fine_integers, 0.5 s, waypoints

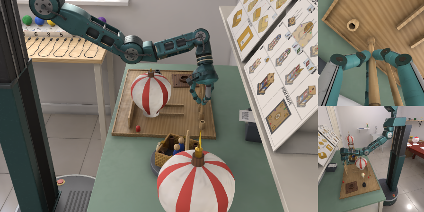R 650 -41 99, 0 0 -100, -28 96 0, 5, tips 0 -9 151, 10 6 151, -10 6 152. Base. Camera 504 -1227 838, -2 84 -54, 100 3 1
64983,-4080,9876,4422,-31092,0,525,0,-933,15122,1020,589,15136,-1011,584,15162,0,0,0

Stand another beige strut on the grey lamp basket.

62654,-8396,17918,4650,-31079,21,1117,0,964,13954,-1376,-809,13339,1384,-814,13364,0,0,1
